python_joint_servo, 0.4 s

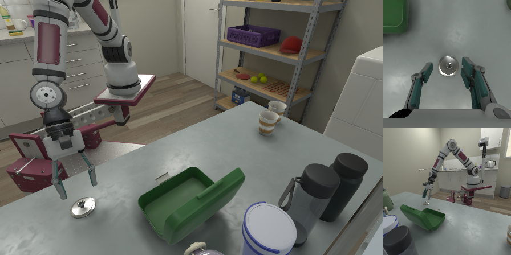R joints 83 40 -2 106 65 17 80, 439 -606 817, 28 -41 -87, -71 -70 10, 64. Torso joints 324. Camera 801 -930 1264, -12 81 -57, 99 14 -1
arm.servo_j([1.440, 0.697, -0.037, 1.850, 1.127, 0.290, 1.397])
arm.gripper.move(0.064)
torso.move(0.324)

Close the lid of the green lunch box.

arm.servo_j([1.306, 0.630, -0.083, 1.832, 0.979, 0.308, 1.351])
